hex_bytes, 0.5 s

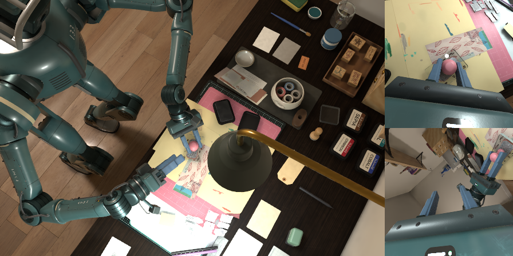R -31 1100 318, 76 9 65, -34 90 27, 52. L 23 1277 413, 33 74 -58, -88 1 -48, 32. Base. Camera 1312, 1 94 35, 100 -1 0

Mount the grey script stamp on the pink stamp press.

80080080080080080086E8325D94779307F8697FF0800800800
